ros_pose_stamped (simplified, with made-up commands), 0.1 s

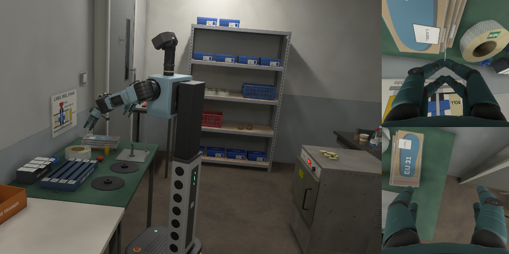R 480 -227 1043, 43 18 -88, 53 -84 9, 112, tips 19 -66 131, 19 66 131, -19 66 131, -19 -66 131. L 584 63 968, 33 40 -85, -62 77 12, 0, tips 19 5 131, 19 -7 131, -19 -5 130, -19 6 130. Base. Camera -783 1649 1533, 36 -90 -25, -92 -39 8
right_pose: {position: {x: 0.4795, y: -0.2268, z: 1.0431}, orientation: {x: -0.929, y: -0.280, z: -0.239, w: 0.024}}
right_gripper: {position: 0.1117}
right_thumb: {thumb_x: 0.0186, thumb_y: -0.0659, thumb_z: 0.1311}
right_index: {index_x: 0.0186, index_y: 0.0658, index_z: 0.1312}
right_middle: {middle_x: -0.0186, middle_y: 0.0658, middle_z: 0.1312}
right_ring: {ring_x: -0.0186, ring_y: -0.0658, ring_z: 0.1312}
left_pose: {position: {x: 0.5838, y: 0.0626, z: 0.9684}, orientation: {x: -0.306, y: 0.913, z: 0.141, w: 0.231}}
left_gripper: {position: 0.0000}
left_thumb: {thumb_x: 0.0186, thumb_y: 0.0048, thumb_z: 0.1306}
left_index: {index_x: 0.0186, index_y: -0.0065, index_z: 0.1310}
left_middle: {middle_x: -0.0186, middle_y: -0.0050, middle_z: 0.1304}
left_ring: {ring_x: -0.0186, ring_y: 0.0058, ring_z: 0.1304}
base: {forward: 0.0000, left: 0.0000, turn_left: 0.000}

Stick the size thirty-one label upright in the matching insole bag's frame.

right_pose: {position: {x: 0.4795, y: -0.2268, z: 1.0431}, orientation: {x: -0.929, y: -0.280, z: -0.239, w: 0.025}}
right_thumb: {thumb_x: 0.0186, thumb_y: -0.0658, thumb_z: 0.1312}
right_index: {index_x: 0.0186, index_y: 0.0657, index_z: 0.1312}
right_middle: {middle_x: -0.0186, middle_y: 0.0657, middle_z: 0.1312}
right_ring: {ring_x: -0.0186, ring_y: -0.0657, ring_z: 0.1312}
left_pose: {position: {x: 0.5908, y: 0.0372, z: 0.9671}, orientation: {x: -0.210, y: 0.938, z: 0.180, w: 0.211}}
left_gripper: {position: 0.0003}
left_thumb: {thumb_x: 0.0186, thumb_y: -0.0044, thumb_z: 0.1260}
left_index: {index_x: 0.0186, index_y: 0.0099, index_z: 0.1224}
left_middle: {middle_x: -0.0186, middle_y: 0.0097, middle_z: 0.1228}
left_ring: {ring_x: -0.0186, ring_y: -0.0090, ring_z: 0.1228}
base: {forward: -0.0003, left: 0.0000, turn_left: 0.000}
